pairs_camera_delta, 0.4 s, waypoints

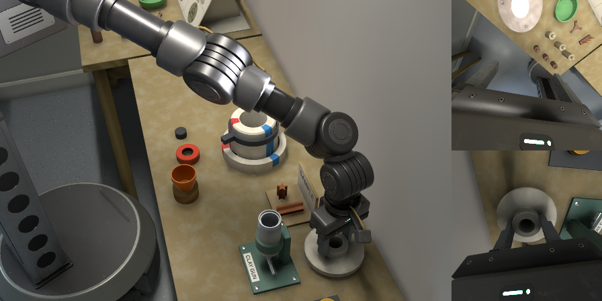R 225 192 1127, 4 70 71, -86 39 -34, 52. L -494 -730 1652, 4 70 71, 66 51 -55, 110. Base. Camera 1745, -4 -70 -71

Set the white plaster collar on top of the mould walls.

R: position x=-5 y=-47 z=-39 rotation rx=+0.0 ry=+0.0 rz=+0.0 grip=-10 | L: position x=-1 y=+0 z=+0
